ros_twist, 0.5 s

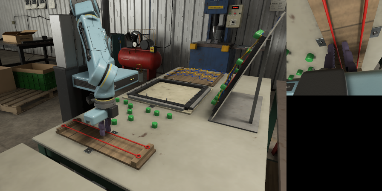R 485 -442 25, 0 0 -100, 1 -100 0, 17. Base. Camera 908 -875 375, -50 79 -36, 84 53 0

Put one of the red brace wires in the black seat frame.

twist: {linear: {x: 0.000, y: -0.001, z: -0.002}, angular: {x: 0.00, y: 0.00, z: 0.00}}
gripper: {position: 0.000}
cmd_vel: {linear: {x: 0.000, y: 0.000}, angular: {z: 0.000}}
